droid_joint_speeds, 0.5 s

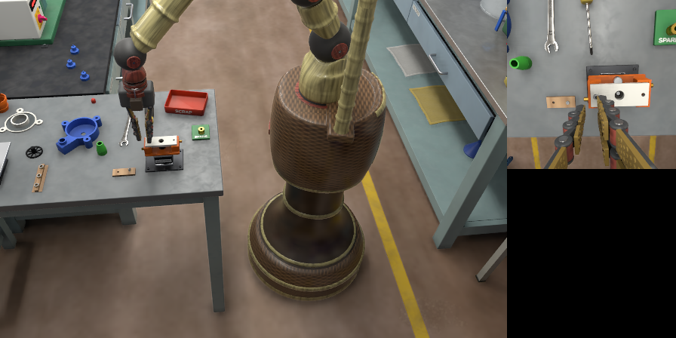R joints -29 27 9 98 0 45 -74, 562 297 987, 2 2 -100, -97 -23 -3, 18. Torso joints 237. Base. Camera 140 1290 1974, 6 -67 -74, -99 -11 2

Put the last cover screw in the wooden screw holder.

[0.00, -0.01, 0.02, 0.04, -0.01, -0.05, 0.00, 0.87, 0.000, 0.000, 0.000, 0.000]
